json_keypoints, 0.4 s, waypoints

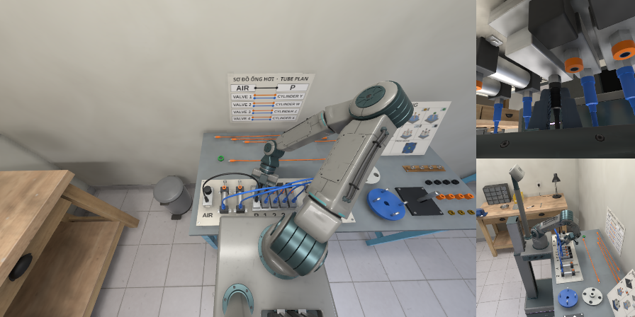R 271 63 82, -66 29 -69, -41 -91 0, 12. Base. Head 0 54. Camera -4 150 759, 58 0 -81, 0 -100 0
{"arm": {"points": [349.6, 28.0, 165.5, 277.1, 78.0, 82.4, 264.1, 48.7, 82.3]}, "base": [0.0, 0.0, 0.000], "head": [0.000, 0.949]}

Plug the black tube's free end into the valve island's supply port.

{"arm": {"points": [349.9, 27.8, 166.2, 280.7, 83.5, 82.6, 262.8, 43.3, 82.2]}, "base": [0.1, 0.0, -0.001], "head": [-0.001, 0.937]}
